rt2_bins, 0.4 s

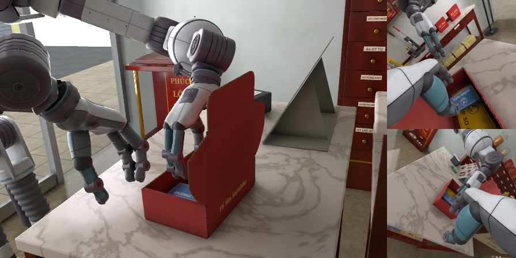R 636 -249 160, 25 -4 -97, 13 99 0, 60, tips 21 18 153, 30 98 155, 6 98 154. L 686 -56 113, 10 -4 -99, 13 99 -3, 65, tips 21 -15 153, 30 -100 155, 6 -101 154. Base. Camera 1013 -736 482, -39 85 -36, 92 40 -6

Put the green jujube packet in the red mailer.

0 128 128 128 128 128 128 127 128 128 128 128 128 128 128 128 128 127 137 131 128 128 125 113 128 129 128 128 126 128 128 126 128 128 128 128
